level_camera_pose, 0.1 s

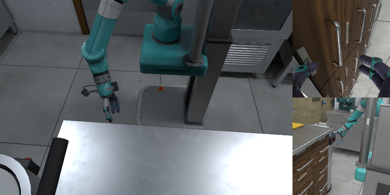R -129 656 415, 22 79 -58, 7 58 81, 66, tips 0 -45 115, 10 36 116, -10 36 116. Camera 1509, -1 80 60, 100 2 0
R468664354522579442507558581066t500500500i500500500m500500500

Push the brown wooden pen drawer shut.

R468659359523579443507557582062t500506500i500502501m500501501
